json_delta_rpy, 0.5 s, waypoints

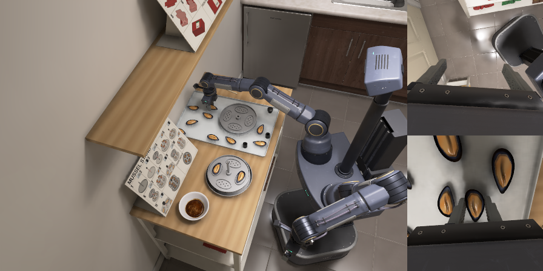R 552 -593 32, 0 0 -100, -54 -84 0, 36. L 377 342 181, 6 -6 -100, -70 -71 0, 110. Base. Camera 664 682 1503, -2 -59 -81, -98 16 -10

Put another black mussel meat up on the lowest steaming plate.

{"right": {"position": {"x": -0.1, "y": 0.0, "z": 17.2}, "grip": 0.29}, "left": {"position": {"x": 0.0, "y": -0.1, "z": 0.0}}, "base": {"forward": -0.1, "left": 0.1, "turn_left": 0.0}}
